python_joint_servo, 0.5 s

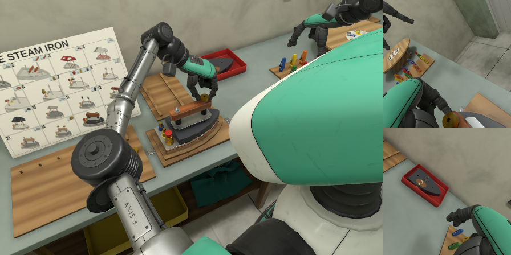R joints 99 112 -57 130 91 -80 32, 381 -420 242, 1 0 -100, 98 -20 1, 96, tips 15 -12 123, 24 106 124, 6 106 125, -10 40 66, -21 39 59. L joints 101 2 -75 58 117 -84 -64, 502 -137 152, -2 -4 -100, 52 86 -5, 8, tips 13 -32 124, 16 -66 126, 7 -45 63, -10 -43 56, -22 -42 51. Torso joints 174. Base. Camera 73 240 655, 53 -40 -75, -63 -78 -2
right.servo_j([1.725, 1.957, -0.988, 2.270, 1.587, -1.398, 0.559])
right.gripper.move(0.096)
right.move_thumb(0.015, -0.012, 0.123)
right.move_index(0.024, 0.106, 0.124)
right.move_middle(0.006, 0.106, 0.125)
right.move_ring(-0.010, 0.040, 0.066)
right.move_little(-0.021, 0.039, 0.059)
left.servo_j([1.755, 0.031, -1.314, 1.011, 2.034, -1.466, -1.123])
left.gripper.move(0.008)
left.move_thumb(0.013, -0.032, 0.124)
left.move_index(0.016, -0.066, 0.126)
left.move_middle(0.007, -0.045, 0.063)
left.move_ring(-0.010, -0.043, 0.056)
left.move_little(-0.022, -0.042, 0.051)
torso.move(0.174)
base.move(0.000, 0.000, 0.000)

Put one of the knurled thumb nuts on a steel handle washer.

right.servo_j([1.725, 1.957, -0.989, 2.270, 1.588, -1.397, 0.558])
right.move_thumb(0.015, -0.013, 0.123)
right.move_middle(0.006, 0.107, 0.125)
left.servo_j([1.754, -0.010, -1.304, 0.937, 2.047, -1.532, -1.217])
left.gripper.move(0.013)
left.move_thumb(0.015, -0.028, 0.124)
left.move_index(0.015, -0.069, 0.125)
left.move_ring(-0.011, -0.042, 0.056)
